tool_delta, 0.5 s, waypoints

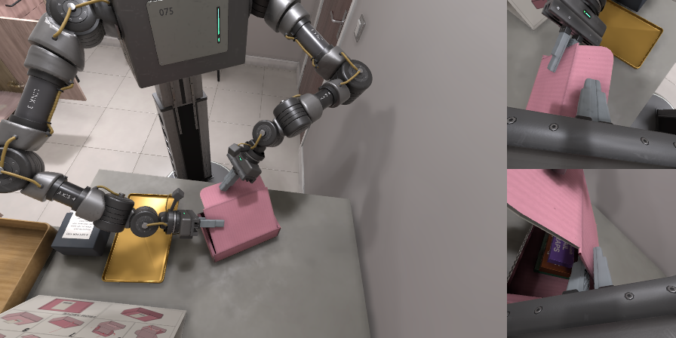R -35 745 329, 94 29 15, 32 -73 -60, 8. L -25 682 418, -56 73 -39, -43 15 89, 0. Base. Camera 874, 7 81 58, 100 -9 0

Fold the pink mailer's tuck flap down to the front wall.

R499494501495501492492 L461504540519500518500
